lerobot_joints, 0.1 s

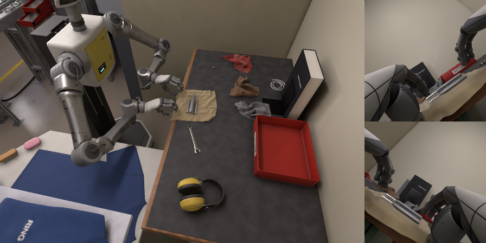R joints 33 56 -80 128 -51 -70 104, 538 -129 938, 75 18 -64, 62 13 77, 62, tips 12 11 134, 25 87 136, 6 91 136, -11 91 131. L joints 41 37 -87 123 -47 -86 96, 535 21 937, 76 -15 -63, -62 10 -78, 54, tips 13 -15 134, 25 -86 135, 7 -86 135, -11 -87 131. Torso joints 718. Base. Camera 775 -879 1820, -14 61 -78, 98 22 -1
{"right_j1.pos": 32.8, "right_j2.pos": 55.8, "right_j3.pos": -79.8, "right_j4.pos": 127.7, "right_j5.pos": -51.4, "right_j6.pos": -69.7, "right_j7.pos": 104.0, "right_grip.pos": 59, "right_thumb_x.pos": 12.1, "right_thumb_y.pos": 11.2, "right_thumb_z.pos": 134.3, "right_index_x.pos": 25.0, "right_index_y.pos": 87.0, "right_index_z.pos": 135.5, "right_middle_x.pos": 6.3, "right_middle_y.pos": 91.0, "right_middle_z.pos": 135.7, "right_ring_x.pos": -11.0, "right_ring_y.pos": 91.4, "right_ring_z.pos": 131.4, "left_j1.pos": 41.3, "left_j2.pos": 36.5, "left_j3.pos": -87.3, "left_j4.pos": 122.6, "left_j5.pos": -47.5, "left_j6.pos": -86.3, "left_j7.pos": 96.3, "left_grip.pos": 52, "left_thumb_x.pos": 12.8, "left_thumb_y.pos": -15.4, "left_thumb_z.pos": 134.0, "left_index_x.pos": 24.7, "left_index_y.pos": -85.8, "left_index_z.pos": 135.4, "left_middle_x.pos": 6.7, "left_middle_y.pos": -86.3, "left_middle_z.pos": 135.3, "left_ring_x.pos": -11.0, "left_ring_y.pos": -87.3, "left_ring_z.pos": 131.2, "t1.pos": 717.7, "forward.pos": 0.0, "left.pos": 0.0, "turn_left.pos": 0.0}

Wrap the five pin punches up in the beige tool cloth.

{"right_j1.pos": 31.6, "right_j2.pos": 55.2, "right_j3.pos": -79.9, "right_j4.pos": 124.6, "right_j5.pos": -56.7, "right_j6.pos": -68.5, "right_j7.pos": 106.7, "right_grip.pos": 48, "right_thumb_x.pos": 13.1, "right_thumb_y.pos": 20.2, "right_thumb_z.pos": 134.3, "right_index_x.pos": 25.0, "right_index_y.pos": 82.0, "right_index_z.pos": 135.5, "right_middle_x.pos": 6.3, "right_middle_y.pos": 86.0, "right_middle_z.pos": 135.7, "right_ring_x.pos": -11.0, "right_ring_y.pos": 86.4, "right_ring_z.pos": 131.4, "left_j1.pos": 40.5, "left_j2.pos": 36.0, "left_j3.pos": -88.1, "left_j4.pos": 119.8, "left_j5.pos": -51.2, "left_j6.pos": -85.4, "left_j7.pos": 98.1, "left_grip.pos": 53, "left_thumb_x.pos": 13.1, "left_thumb_y.pos": -15.1, "left_thumb_z.pos": 134.0, "left_index_x.pos": 24.7, "left_index_y.pos": -85.6, "left_index_z.pos": 135.4, "left_middle_x.pos": 6.7, "left_middle_y.pos": -85.8, "left_middle_z.pos": 135.3, "left_ring_x.pos": -11.0, "left_ring_y.pos": -85.3, "left_ring_z.pos": 131.2, "t1.pos": 717.7, "forward.pos": 0.1, "left.pos": -0.2, "turn_left.pos": 0.0}
